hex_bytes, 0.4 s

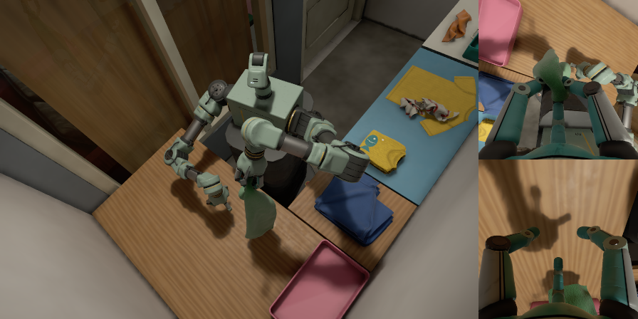R -293 1317 456, -1 100 2, 98 1 19, 67, tips 0 -42 147, 36 21 147, -36 21 147. L -117 913 377, -24 94 -25, -94 -29 -16, 4, tips 0 10 147, 7 -11 144, -6 -3 147. Base. Camera 2204, -14 88 45, 99 16 0

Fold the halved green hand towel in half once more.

80D83F7FA7FE7E278D8698008008008008008008008008007C67237B98398F8A37CB6800800800800800800800800800800800800
